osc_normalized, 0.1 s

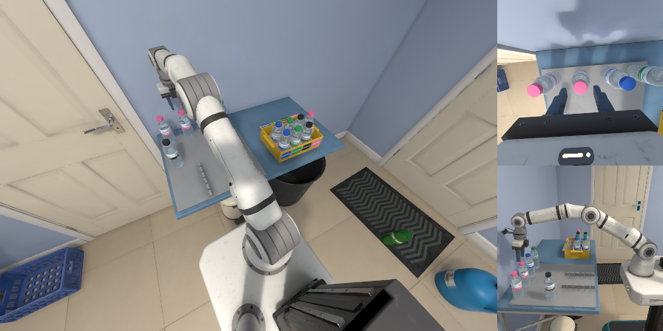R 799 42 214, 14 -1 -99, -6 -100 0, 50. Base. Camera -12 113 692, 52 -30 -80, -50 -86 0

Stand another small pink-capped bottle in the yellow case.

[-0.004, 0.004, -0.065, 0.000, 0.000, 0.000, 0.08, 0.000, 0.000, 0.000]
